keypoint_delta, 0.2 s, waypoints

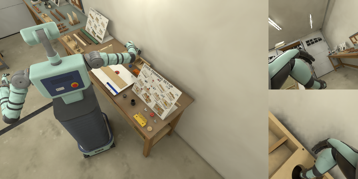R 22 1102 1320, 0 100 0, 76 0 65, 60, tips 13 3 105, 17 75 105, 3 76 105. L -1093 1010 898, -10 61 78, 51 71 -49, 60, tips 12 -3 104, 18 -76 105, 4 -76 105. Base. Camera 1182, 0 80 61, 100 0 0

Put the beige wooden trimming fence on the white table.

R502518501497500499504499504t500500500i500500500m500500500 L500500500503503498498497502t500500500i500500500m500499500 B500500500
